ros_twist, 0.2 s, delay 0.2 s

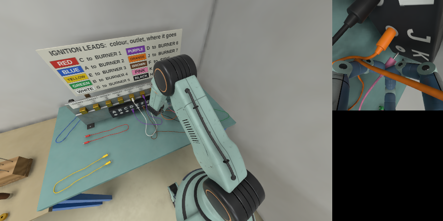R 598 -44 881, 59 -49 -64, 14 -72 68, 3, tips 0 -13 134, 2 1 127, -7 10 133. Base. Camera 40 181 1547, 57 -24 -78, -38 -92 0

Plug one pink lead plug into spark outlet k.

twist: {linear: {x: 0.012, y: -0.005, z: -0.003}, angular: {x: 0.00, y: 0.00, z: 0.00}}
gripper: {position: 0.000}
thumb: {thumb_x: 0.000, thumb_y: 0.000, thumb_z: 0.000}
index: {index_x: 0.000, index_y: 0.000, index_z: 0.000}
middle: {middle_x: 0.000, middle_y: 0.000, middle_z: 0.000}
cmd_vel: {linear: {x: 0.000, y: 0.000}, angular: {z: 0.00}}
